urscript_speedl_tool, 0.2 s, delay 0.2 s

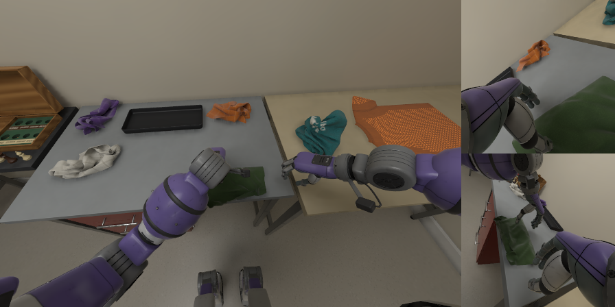R 195 440 212, -11 99 8, -81 -13 57, 27, tips 15 26 125, 23 68 125, 7 68 126, -10 40 66. L -36 489 273, 0 100 0, 6 0 -100, 70, tips 15 -4 124, 21 -89 126, 4 -89 125, -12 -90 122. Base. Head -5 55. Camera 1342, 0 82 57, 100 0 0

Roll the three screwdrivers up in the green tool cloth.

speedl(in_tool([0.000, 0.000, 0.000, 0.00, 0.00, 0.00]), a=5) # right
rq_move(184) # right
set_thumb([0.000, 0.000, 0.000]) # right
set_index([0.000, 0.000, 0.000]) # right
set_middle([0.000, 0.000, 0.000]) # right
set_ring([0.000, 0.000, 0.000]) # right
speedl(in_tool([0.001, 0.000, 0.048, 0.00, 0.00, 0.00]), a=5) # left
rq_move(69) # left
set_thumb([0.000, 0.000, 0.000]) # left
set_index([0.000, 0.000, 0.000]) # left
set_middle([0.000, 0.000, 0.000]) # left
set_ring([0.000, 0.000, 0.000]) # left
set_base([0.000, 0.000, 0.00])
set_head([0.00, 0.00])
